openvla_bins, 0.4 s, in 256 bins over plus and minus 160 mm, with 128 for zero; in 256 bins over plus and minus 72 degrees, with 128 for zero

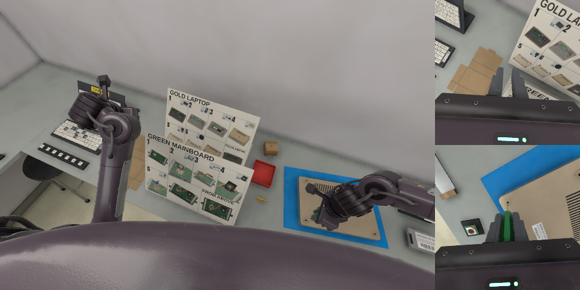R 355 253 655, 0 52 85, 53 -72 44, 17. L -288 -88 622, -1 -5 100, 100 0 1, 14. Base. Camera 813, 0 -52 -85

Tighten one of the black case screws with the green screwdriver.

128 129 130 128 122 119 0 128 128 128 128 128 128 33 128 128 128
